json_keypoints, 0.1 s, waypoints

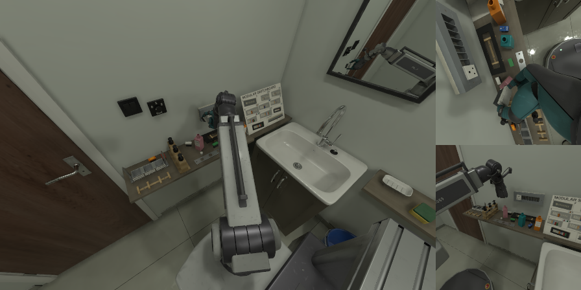R 589 -249 273, 86 31 -42, -29 -37 -88, 20, tips 15 18 122, 16 72 123, 7 33 70, -8 28 64, -17 30 57. Base. Camera 17 121 770, 55 -43 -72, -62 -79 0
{"arm": {"points": [486.8, -286.1, 322.9, 595.3, -241.9, 290.5, 583.7, -256.6, 255.6], "thumb": [15.0, 17.6, 121.7], "index": [15.9, 71.8, 123.1], "middle": [7.0, 32.6, 69.7], "ring": [-7.7, 28.3, 64.3], "little": [-17.0, 30.4, 56.7]}, "base": [0.0, 0.0, 0.000]}

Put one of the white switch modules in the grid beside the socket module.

{"arm": {"points": [477.1, -311.8, 289.9, 592.5, -282.0, 271.4, 587.4, -287.6, 247.5], "thumb": [17.1, 38.2, 116.7], "index": [18.1, 50.9, 118.9], "middle": [7.0, 32.2, 70.3], "ring": [-8.0, 28.4, 63.3], "little": [-16.4, 30.4, 58.4]}}
